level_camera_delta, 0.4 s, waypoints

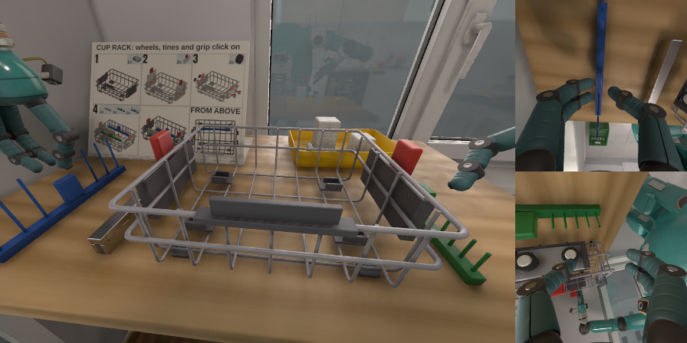R 254 116 146, -65 72 -23, 11 -21 -97, 71, tips 0 -45 145, 12 43 146, -12 44 146. L -326 138 266, 1 100 0, 100 -1 -8, 20, tips 0 19 144, 12 -19 146, -12 -19 146. Base. Head -16 31. Camera 229, 0 51 86, 100 0 0

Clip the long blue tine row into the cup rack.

R500500500500500500501t500500500i500500500m500500500 L500503501500500500507t500505501i500496501m500497501 B500500500
